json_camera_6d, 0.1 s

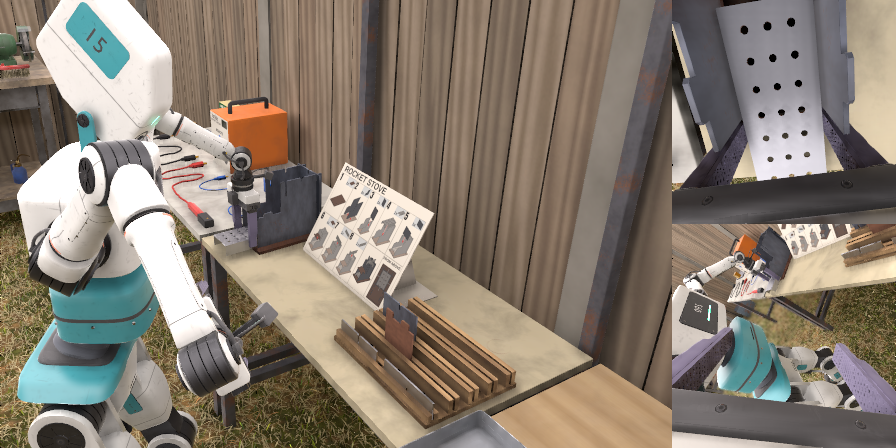R -185 163 1038, -12 -2 99, 45 89 7, 128. L -283 40 2034, -1 90 44, 57 37 -74, 87. Base. Camera 951, 2 -90 -44
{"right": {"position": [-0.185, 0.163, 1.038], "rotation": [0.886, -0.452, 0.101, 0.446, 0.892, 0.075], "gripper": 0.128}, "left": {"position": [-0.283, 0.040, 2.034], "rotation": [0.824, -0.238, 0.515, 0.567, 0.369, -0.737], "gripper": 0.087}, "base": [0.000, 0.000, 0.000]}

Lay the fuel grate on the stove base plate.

{"right": {"position": [-0.185, 0.163, 1.038], "rotation": [0.886, -0.452, 0.101, 0.446, 0.892, 0.075], "gripper": 0.128}, "left": {"position": [-0.282, 0.041, 2.034], "rotation": [0.824, -0.236, 0.516, 0.567, 0.369, -0.737], "gripper": 0.104}, "base": [0.000, 0.000, 0.000]}
